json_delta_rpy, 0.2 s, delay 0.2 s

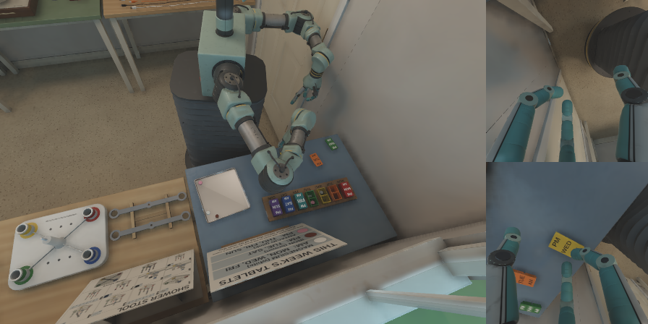R 336 -297 65, 0 0 -100, -29 96 0, 62, tips 0 -85 146, 14 8 147, -14 7 147. L 455 23 99, 0 0 -100, -88 -47 0, 61, tips 0 85 146, 13 -8 146, -14 -7 146. Base. Camera 53 -835 959, 7 47 -88, 100 0 7

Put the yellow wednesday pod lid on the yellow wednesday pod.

{"right": {"position": {"x": -0.8, "y": 1.5, "z": -3.8}}}
